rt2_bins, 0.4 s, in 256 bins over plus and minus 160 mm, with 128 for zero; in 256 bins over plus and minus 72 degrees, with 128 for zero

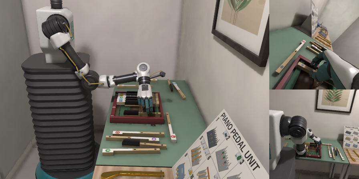R 503 -381 58, 10 -18 -98, -13 -98 17, 16, tips 15 31 124, 24 62 125, 6 62 125, -10 41 63, -22 40 56. Base. Camera 327 -1432 665, 8 91 -42, 100 -8 2

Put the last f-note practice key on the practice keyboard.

0 117 83 152 131 131 129 203 128 128 128 128 128 128 128 128 128 128 126 129 128 128 130 128 128 128
